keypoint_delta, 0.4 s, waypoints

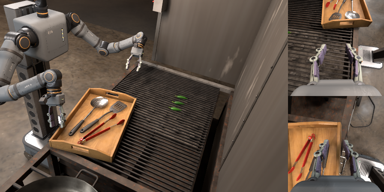R -332 785 775, 13 88 -45, -95 24 20, 46. L 7 733 1287, -18 65 -74, -97 0 24, 60. Camera 869, 7 59 80, 99 -11 0

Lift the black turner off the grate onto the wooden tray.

R499501499 L501501498
